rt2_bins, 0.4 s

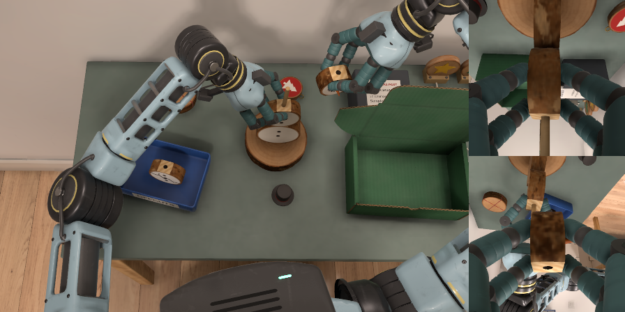R 445 -245 296, -1 55 -83, -100 -3 -1, 19, tips 19 -17 130, 19 18 131, -19 18 131, -19 -17 130. L 471 -152 167, -14 -56 -81, 97 -24 -1, 19, tips 19 15 130, 19 -20 131, -19 -19 131, -19 16 131. Base. Camera 88 17 975, 35 -9 -93, -21 -98 1

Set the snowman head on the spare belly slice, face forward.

0 128 128 128 128 128 128 246 128 128 128 128 128 128 128 128 128 128 128 128 129 128 127 128 128 128 232 128 150 139 128 94 149 128 94 150 128 160 149 128 128 128
